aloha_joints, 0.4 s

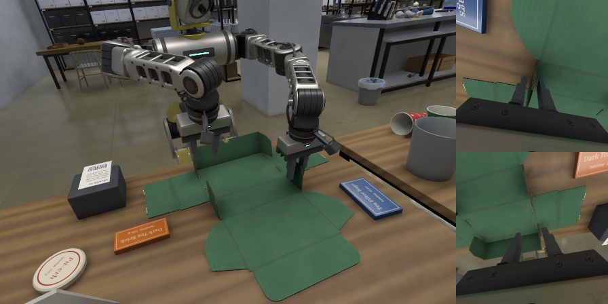R joints 100 11 -107 47 -62 101 -147, 527 -116 138, -31 -1 -95, 3 -100 0, 41. L joints 87 5 -101 33 -79 87 -152, 588 114 42, -11 -1 -99, 2 -100 0, 23. Torso joints 332. Base. Camera 1047 -221 448, -82 26 -51, 35 94 -8
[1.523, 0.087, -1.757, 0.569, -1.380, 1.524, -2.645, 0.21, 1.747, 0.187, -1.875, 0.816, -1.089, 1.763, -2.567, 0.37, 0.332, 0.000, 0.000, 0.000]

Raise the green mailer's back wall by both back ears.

[1.524, 0.091, -1.757, 0.581, -1.383, 1.517, -2.638, 0.00, 1.747, 0.187, -1.875, 0.816, -1.089, 1.763, -2.567, 0.36, 0.332, 0.000, 0.000, 0.000]
